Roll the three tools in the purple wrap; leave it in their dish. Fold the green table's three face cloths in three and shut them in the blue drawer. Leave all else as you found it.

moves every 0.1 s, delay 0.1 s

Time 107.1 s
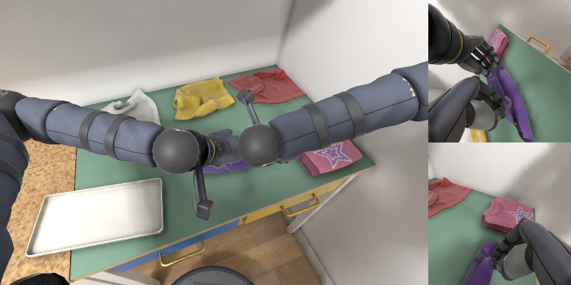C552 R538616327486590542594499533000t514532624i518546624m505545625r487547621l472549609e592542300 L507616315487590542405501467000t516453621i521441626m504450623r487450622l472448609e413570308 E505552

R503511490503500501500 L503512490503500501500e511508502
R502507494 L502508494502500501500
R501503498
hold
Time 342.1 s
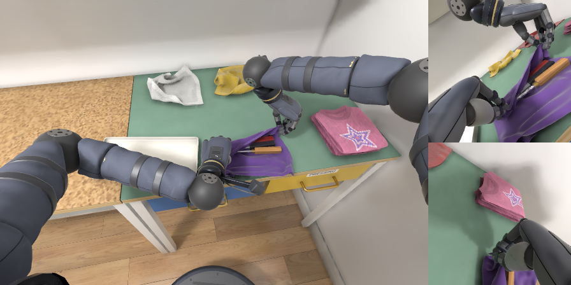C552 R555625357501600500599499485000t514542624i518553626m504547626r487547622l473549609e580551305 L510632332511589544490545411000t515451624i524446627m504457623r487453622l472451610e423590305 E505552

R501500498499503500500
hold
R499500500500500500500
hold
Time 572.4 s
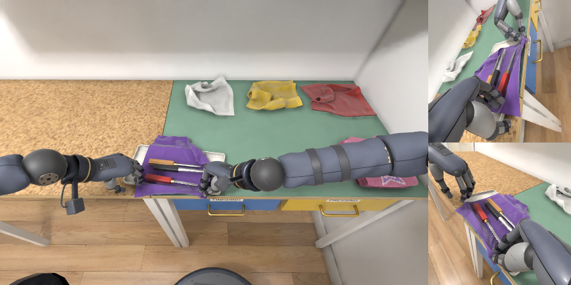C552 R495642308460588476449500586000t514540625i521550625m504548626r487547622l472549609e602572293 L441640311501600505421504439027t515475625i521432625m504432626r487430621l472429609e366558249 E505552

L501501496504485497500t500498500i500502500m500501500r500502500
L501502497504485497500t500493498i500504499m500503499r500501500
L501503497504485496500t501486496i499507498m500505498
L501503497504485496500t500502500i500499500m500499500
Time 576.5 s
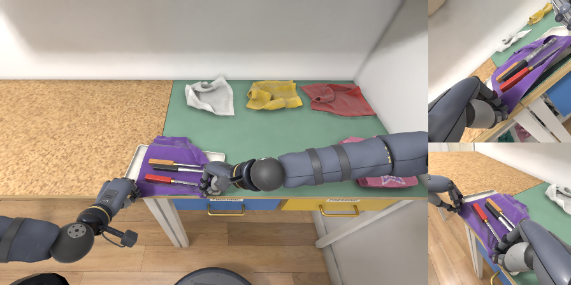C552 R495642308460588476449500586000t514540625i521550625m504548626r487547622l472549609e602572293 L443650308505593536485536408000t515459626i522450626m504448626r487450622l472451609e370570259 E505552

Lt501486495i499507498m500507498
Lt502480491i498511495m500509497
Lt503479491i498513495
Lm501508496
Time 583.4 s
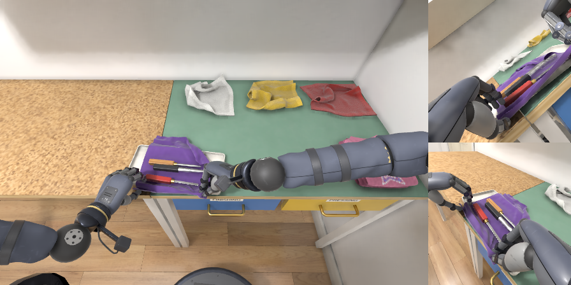C552 R495642308460588476449500586000t514540625i521550625m504548626r487547622l472549609e603572293 L445647314516584552475555420024t515473625i521433625m504433626r488433622l472431609e369570257 E505552

hold
L500499501
hold
hold
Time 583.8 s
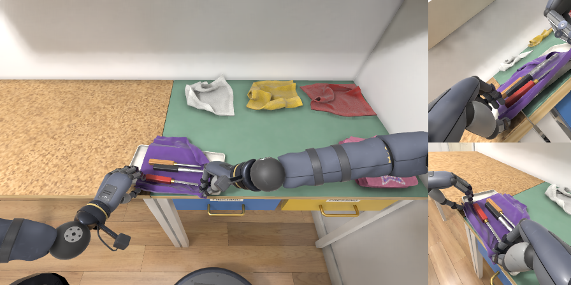C552 R495642308460588476449500586000t514540625i521550625m504548626r487547622l472549609e603572293 L445646315516584552475555420024t515473625i521433625m504433626r488433622l472431609e369570256 E505552

L500500499499500500500t500495500i500504500m500505500r500504500l500504500
L500500498497500501500t500494500i500505500r500505500l500505500
L500499497497500501500t500494500i500505500m500506500r500505500l500505500
L500499497497500501500t500495500i500505500m500506500r500505500l501505500
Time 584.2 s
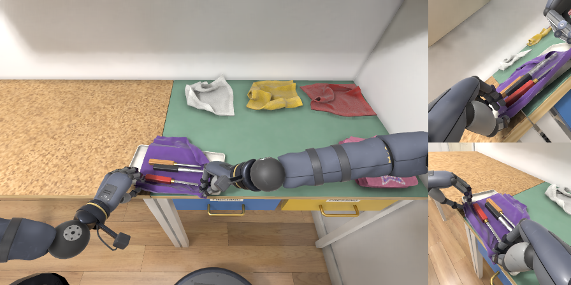C552 R495642308460588476449500586000t514540625i521550625m504548626r487547622l472549609e603572293 L445646314515585550475552418014t515467625i521438625m504438626r488438622l472436609e369569256 E505552

L499500497497500501500t500495500i500505500m500506500r500505500l501505500
L499499498497500501500t500495500i500505500m500506500r500505500l500505500
L499499498497500501500t500495500i500506500m500506500r500505500l500505500
L500499498497500501500t500495500i500506500m500506500r500505500l500505500
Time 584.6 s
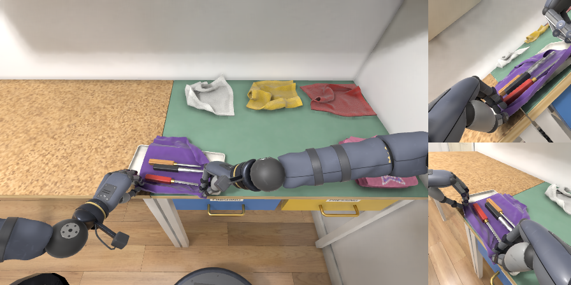C552 R495642308460588476449500586000t514540625i521550625m504548626r487547622l472549609e603572293 L444646313514588546474548416001t515462625i521444626m504446626r488444622l472442609e368568255 E505552

L500499498497500501500t500495500i500506500m500506500r500505500l500505500
L499499498497500501500t500494500i500506499m500506500r500505500l500505500
Lt500493499i500506498m500504499r500505500l500505500
Lt500493497m500503498r500504500
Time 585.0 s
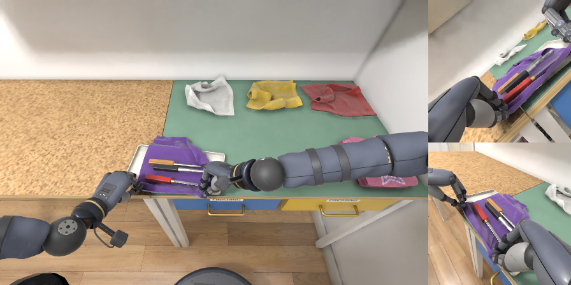C552 R495642308460588476449500586000t514540625i521550625m504548626r487547622l472549609e602572293 L444646312513590542474544414000t515460626i521448626m504451627r488449622l472448609e368567254 E505552

Lt501484494i499510496m500506497
Lt502476491i498514494m500508496
Lt502474491i498515494
hold
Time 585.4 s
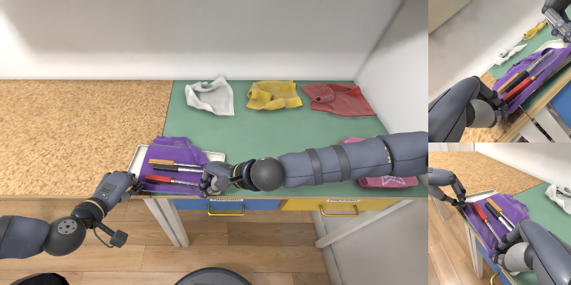C552 R495642308460588476449500586000t514540625i521550625m504548626r487547622l472549609e602572293 L444646312513590542474544414000t515458625i522449626m503452626r488453622l472451609e368567254 E505552

Lt502477491
Li493511495
hold
Li494512495
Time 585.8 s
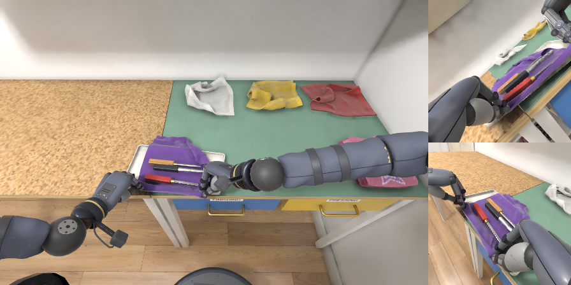C552 R495642308460588476449500586000t514540625i521550625m504548626r487547622l472549609e602572293 L444646312513590542474544414000t514449623i523450626m503454625r488453622l472451609e368567254 E505552

Li497514494
hold
hold
Li499516493
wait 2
L499498501498500501500
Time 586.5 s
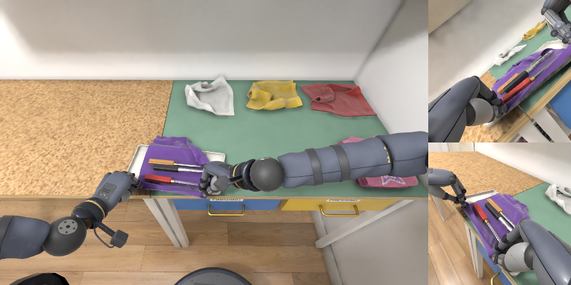C552 R495642308460588476449500586000t514540625i521550625m504548626r487547622l472549609e602572293 L445646312513590542474544414000t512447622i520447626m502452625r488453622l472451609e368567254 E505552

L499496502496500502500
L498495503496500502500
L499495503496500501500
L499494503495499501500
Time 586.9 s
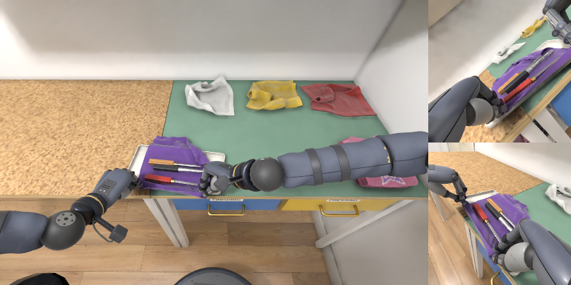C552 R495642308460588476449500586000t514540625i521550625m504548626r487547622l472549609e602572293 L444644313512592537473539412000t512447622i520447626m502452625r488453622l472451609e367565253 E505552

L498494503495499502500
L498495503496500502500
L499495502496500502500
hold
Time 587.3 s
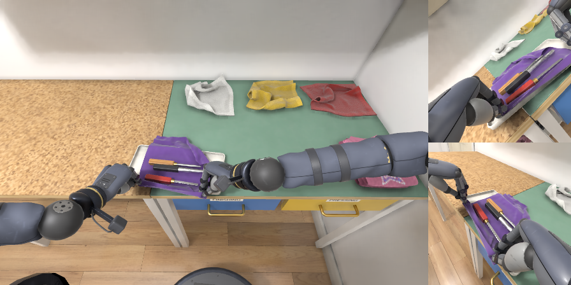C552 R495642308460588476449500586000t514540625i521550625m504548626r487547622l472549609e602572293 L444642313509595530472532409000t512447622i520447626m502452625r488453622l472451609e367563252 E505552

L499499501
hold
hold
R501497502500502499500 L499496503497499500500
R502495503501505499500 L499492505495498500500
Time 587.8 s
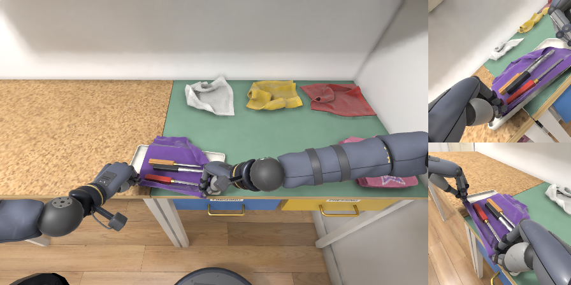C552 R495642308460589477451501587000t514540625i521550625m504548626r487547622l472549609e602572294 L444641314509596528473529408000t512447622i520447626m502452625r488453622l472451609e367563252 E505552

R502494504501506499500 L499491507494497500500
R502494504501505498500 L499491507494497500500
R501494505501505498500 L499492508494498500500
R501494505501505498500 L499492508494498500500
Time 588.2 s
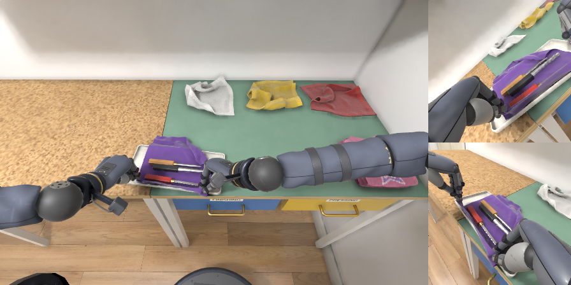C552 R495639310460590481458500591000t514540625i521550625m504548626r487547622l472549609e602572294 L444637316509598520476521405000t512447622i520447626m502452625r488453622l472451609e367562253 E505552

R501495505501506498500 L499493508494498500500
R502494506501506498500 L500493509495498500500
R502494507501506498500 L500494510495498500500
R501494508501506498500 L499494510495498500500e502495509
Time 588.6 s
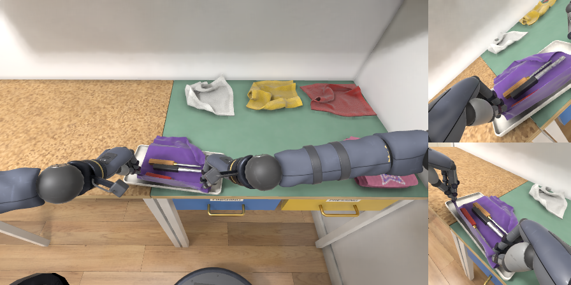C552 R495637313462591486466500594000t514540625i521550625m504548626r487547622l472549609e601572294 L445635320510599512479514403000t512447622i520447626m502452626r488453622l472451609e367561255 E505552

R501495507501506498500 L499495510495498500500
R501495508501506498500 L500495510496499500500
R501495508501506498500 L500496510496499500500
R502495508500506498500 L500496509496498500500
